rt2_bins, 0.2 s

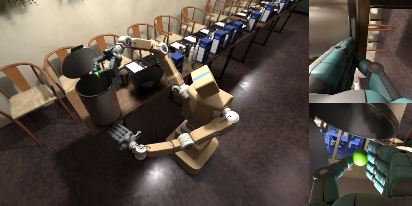R 620 -479 426, 93 15 -35, -26 92 -28, 36, tips 0 -33 180, 43 29 184, 14 29 184, -14 29 184, -43 29 184. L 705 -331 1, 6 -99 -15, -2 15 -99, 0, tips 0 -15 179, 43 -26 197, 14 -26 197, -14 -26 197, -43 -26 197. Camera 902 284 964, -47 -48 -74, -71 71 -1

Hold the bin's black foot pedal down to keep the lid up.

0 128 128 128 128 128 128 220 128 128 128 128 128 128 128 128 128 128 128 128 128 128 128 127 128 128 128 128 128 255 128 128 128 128 130 127 128 127 128 128 127 128 128 128 128
